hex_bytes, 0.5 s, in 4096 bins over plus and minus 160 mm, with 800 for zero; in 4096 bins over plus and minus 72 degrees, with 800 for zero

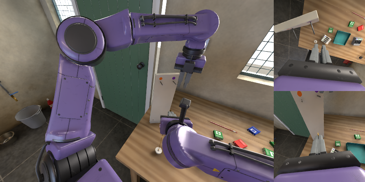R 142 367 288, 17 52 84, 99 -6 -16, 0. L 195 268 380, 0 100 0, 92 0 -40, 13. Base. Camera 670, 0 63 78, 100 0 0

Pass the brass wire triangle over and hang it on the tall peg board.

AC694E9A37E1A5C84EFFF7FD7FD80F800801722DD5800800800
